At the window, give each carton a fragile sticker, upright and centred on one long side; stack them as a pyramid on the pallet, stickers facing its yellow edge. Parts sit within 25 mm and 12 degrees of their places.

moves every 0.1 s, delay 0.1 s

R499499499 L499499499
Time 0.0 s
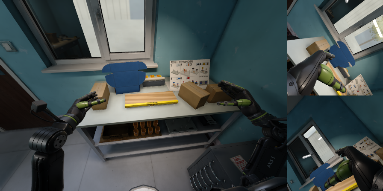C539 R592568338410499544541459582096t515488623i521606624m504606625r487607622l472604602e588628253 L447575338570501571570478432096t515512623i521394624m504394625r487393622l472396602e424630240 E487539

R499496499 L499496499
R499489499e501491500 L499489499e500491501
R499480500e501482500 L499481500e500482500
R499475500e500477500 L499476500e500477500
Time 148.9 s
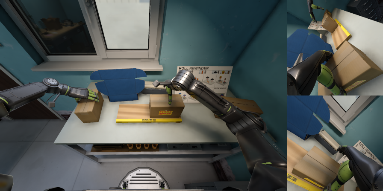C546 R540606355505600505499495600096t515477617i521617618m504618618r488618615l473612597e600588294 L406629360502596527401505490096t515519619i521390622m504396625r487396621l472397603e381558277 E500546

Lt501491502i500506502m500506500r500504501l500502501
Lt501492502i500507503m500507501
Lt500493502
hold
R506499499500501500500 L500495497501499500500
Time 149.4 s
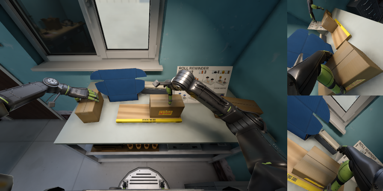C546 R540606355505600505499495600096t515477617i521617618m504618618r488618615l473612596e600588294 L406629360502596527401505490096t515515621i521390622m504396626r487396622l472399604e381558277 E500546

R515500498 L498488495501498500500
R529501498500501500500e521495486 L498480488500494500500
R542501497500502500500e529493479 L501475476500489500500t497494501i500509503m500507500
R551502497500503501500e532492473 L505473469500485500500
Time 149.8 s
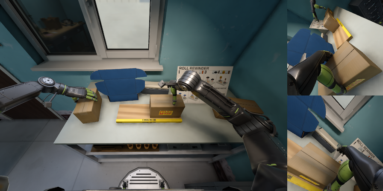C546 R551606355506600505501495600096t515477617i521617618m504618618r488618615l473613596e608586287 L406623354499596527402505481096t516514621i521390622m504396626r487396622l472399604e377555268 E500546

R554503497500503501500 L509473472500483500500
R555503498 L513474480500482500500
R556504499500502500500 L516475487500481499500t496494501r501504501
R556504499500503500500 L518475492500481499500
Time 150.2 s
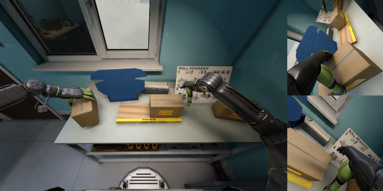C546 R574608355505600505505495600096t515477617i521616618m504618618r488618615l472613596e621582274 L410613346492596527411505456096t516514621i521391622m504397626r487396622l472399604e371552254 E500546

R555503498500503500500 L519476494500481500500
R556503497500503500500 L520476494500481500500
R556502497501503500500 L522476494500481500500t496495501m501507501
R555502498501503500500 L524477495500481500500
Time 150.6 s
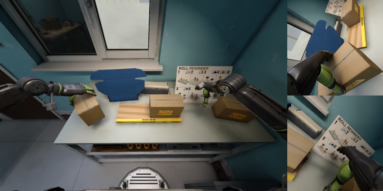C546 R598609354505600505509495599096t515477617i521616618m504618618r488618615l472613596e630575261 L418603343485596523426505433096t515514621i521391622m504397626r488396622l472399604e370550251 E500546

R554503498500503500500 L526479497500481500500
R555504498500503500500 L531482499500481500500
R555503498500503500500 L539485501500482500500e513481534
R555503498501503500500 L545493504500485500500e520479544
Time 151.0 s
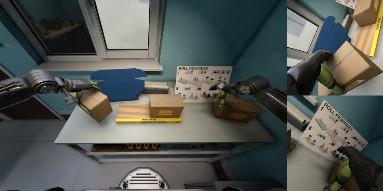C546 R621611354505600504513495599096t515477617i521616618m504618618r488618615l472613596e633570254 L431596343479596519447505415096t514515621i522391622m505397626r488396622l472399604e373545260 E500546

R555503497501503499500 L549503508500488500500e527482551
R554503497500503499500 L551512511500489499500e534487555
R554502498500503500500 L551515513500488499500e542492557
R553502498 L550516513500485500500e548497556
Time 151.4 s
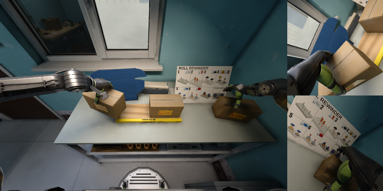C546 R642612353506600504516495599096t515477617i521616618m504618618r488618615l472613596e634568251 L449599347476596515461505408096t514515621i522391622m505397626r488396622l472399604e382539277 E500546

R551502498500502499500 L549517513500483500500t498495500r500504501e555501553
R543501498501502499500 L547517513501482500500e557504546
R531500498501502499500 L544516513501482500500e559508539
R518499498 L536513510500485500500e552511529
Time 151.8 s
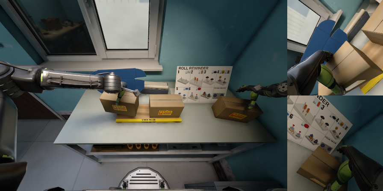C546 R663614352506600504519495598096t515477617i521616618m504618618r488618615l472613596e632570255 L472608354473596508488505401096t515515620i521392623m505398626r488397622l472399604e410540303 E500546

R507497498 L526509506500489500500e537508518
L513504503501493499500e524506510
L504501500e511502504
hold
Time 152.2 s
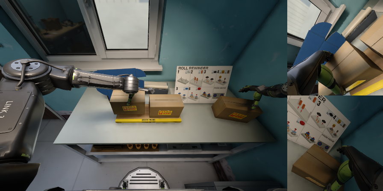C546 R665614352506600504520494598096t515477617i521616618m504618618r488618615l472613596e632570255 L479612356473596505500505400096t515515620i521392623m505398626r488397622l472399604e421543308 E500546

hold
R499499499 L499497499500500500500
hold
hold
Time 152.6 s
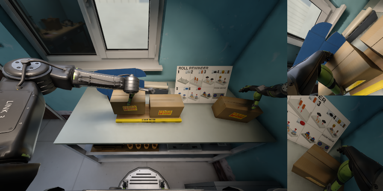C546 R665614352506600504520494598096t515477617i521616618m504618618r488618615l472613596e632570256 L479611356472596505500505400096t515515620i521392623m505398626r488397622l472399604e421543308 E500546

R497498499 L499498499
hold
hold
hold
